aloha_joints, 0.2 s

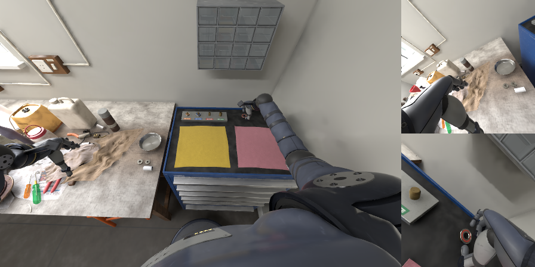R joints 25 37 -4 72 30 -61 10, 606 -497 971, 0 0 -100, 96 -29 0, 30, tips 16 16 107, 16 78 108, 6 43 74, -10 40 66, -21 39 59. L joints 18 50 -6 120 43 -87 26, 503 336 1126, 0 0 -100, -100 0 0, 96, tips 15 12 123, 21 -106 124, 4 -106 125, -13 -107 122, -28 -104 102. Torso joints 872. Base. Head -20 52. Camera 121 -26 1577, 58 -21 -79, -34 -94 0
[0.311, 0.866, -0.109, 2.092, 0.748, -1.524, 0.457, 1.00, 0.015, 0.012, 0.123, 0.021, -0.106, 0.124, 0.004, -0.106, 0.125, -0.013, -0.107, 0.122, -0.028, -0.104, 0.102, 0.428, 0.653, -0.064, 1.252, 0.518, -1.068, 0.170, 0.31, 0.016, 0.016, 0.107, 0.016, 0.078, 0.108, 0.006, 0.043, 0.074, -0.010, 0.040, 0.066, -0.021, 0.039, 0.059, 0.872, 0.000, 0.000, 0.000, -0.349, 0.906]

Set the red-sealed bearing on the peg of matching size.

[0.310, 0.866, -0.109, 2.093, 0.748, -1.524, 0.457, 1.00, 0.015, 0.012, 0.123, 0.021, -0.106, 0.124, 0.004, -0.106, 0.125, -0.013, -0.107, 0.122, -0.028, -0.104, 0.102, 0.421, 0.640, -0.069, 1.221, 0.511, -1.028, 0.162, 0.31, 0.016, 0.015, 0.107, 0.016, 0.078, 0.108, 0.006, 0.043, 0.074, -0.010, 0.040, 0.066, -0.022, 0.039, 0.059, 0.872, 0.000, 0.000, 0.000, -0.349, 0.906]
